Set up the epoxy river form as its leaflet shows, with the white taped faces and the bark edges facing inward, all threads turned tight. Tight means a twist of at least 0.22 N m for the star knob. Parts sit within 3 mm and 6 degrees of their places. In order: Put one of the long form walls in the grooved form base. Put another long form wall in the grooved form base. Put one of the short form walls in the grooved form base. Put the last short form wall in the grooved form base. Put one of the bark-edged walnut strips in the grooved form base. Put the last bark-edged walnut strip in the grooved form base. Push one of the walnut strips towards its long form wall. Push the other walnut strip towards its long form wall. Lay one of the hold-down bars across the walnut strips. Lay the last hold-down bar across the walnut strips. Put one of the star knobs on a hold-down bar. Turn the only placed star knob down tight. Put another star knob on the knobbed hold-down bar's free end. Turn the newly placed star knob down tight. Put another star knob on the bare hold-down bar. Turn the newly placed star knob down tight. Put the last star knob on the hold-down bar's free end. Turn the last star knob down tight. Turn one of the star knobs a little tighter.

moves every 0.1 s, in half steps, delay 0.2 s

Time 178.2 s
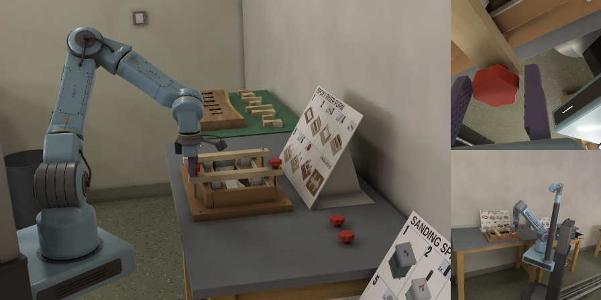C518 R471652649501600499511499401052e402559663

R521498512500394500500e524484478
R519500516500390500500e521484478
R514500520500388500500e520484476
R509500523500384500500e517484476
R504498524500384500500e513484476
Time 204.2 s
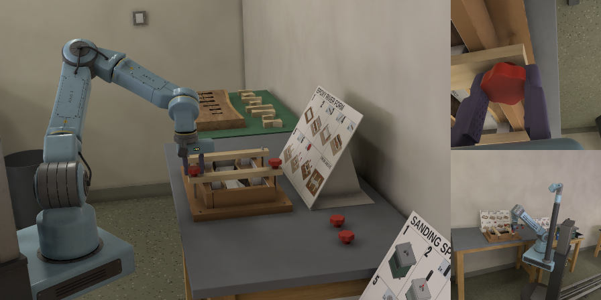C518 R466653655500600499402500482032e394569673

R499498506500540500500
hold
R500498500500508500500
hold
R500498500500506500513
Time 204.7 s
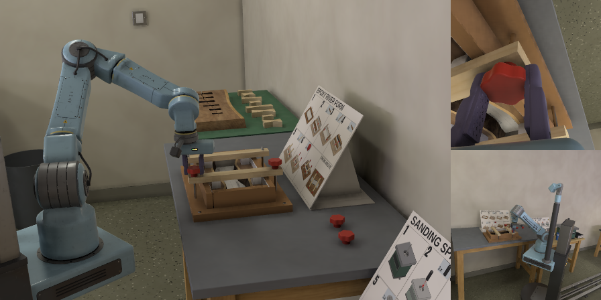C518 R466653655500600499400500505032e393570674

hold
hold
hold
hold
R498494501
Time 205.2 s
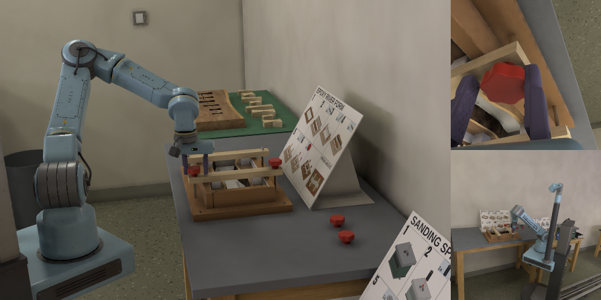C518 R466652656500600499400500507046e393570674

R496484501
R497462500
R506444501500496500506
R534444500500476500500
R566458503498454501500
